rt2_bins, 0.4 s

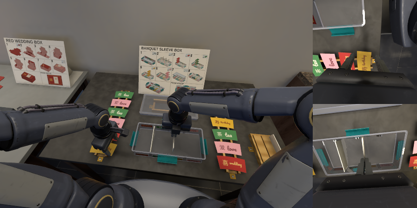R 354 -28 106, 0 0 -100, 1 -100 0, 2. L 276 241 78, 0 0 -100, -99 14 0, 62. Base. Camera 49 11 655, 65 9 -76, 13 -99 0

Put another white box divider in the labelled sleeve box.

0 127 140 128 128 128 128 255 128 128 128 128 128 128 110 128 128 128
